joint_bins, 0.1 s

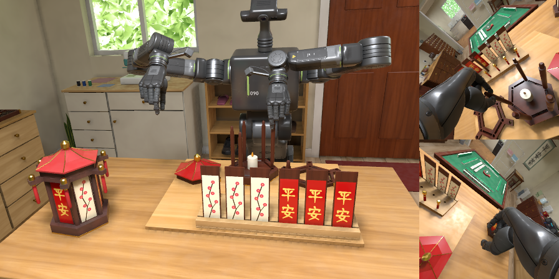R joints 123 66 -95 108 -100 76 -137, 510 -314 289, 6 0 -100, 100 1 6, 19, tips 15 23 124, 15 71 126, 7 43 74, -10 40 66, -22 39 60. L joints 115 29 -94 127 67 -90 99, 418 45 207, 8 0 -100, -100 0 -8, 2, tips 15 -33 124, 16 -55 125, 7 -45 63, -10 -43 56, -22 -42 51. Torso joints 242. Base. Camera 1505 74 589, -91 -21 -37, -20 98 -6

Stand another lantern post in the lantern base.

128 128 128 128 128 128 128 49 128 128 128 128 128 128 128 128 128 128 128 128 128 128 128 128 127 128 126 129 128 127 0 128 128 128 128 128 128 128 128 128 128 128 128 128 128 128 128 128 128 128
